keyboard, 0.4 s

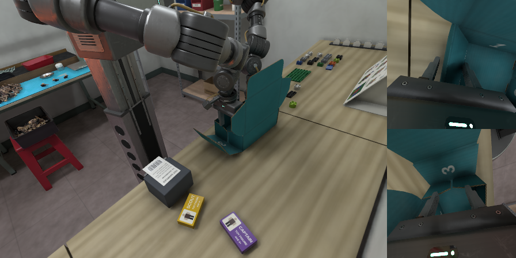R 76 507 630, 1 100 0, -62 1 78, 63. L 243 549 765, 22 92 -32, -77 -4 -64, 54. Base. Camera 596, -8 62 78, 99 12 0

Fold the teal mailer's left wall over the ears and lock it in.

L> d6 f6 w4 l1 x47
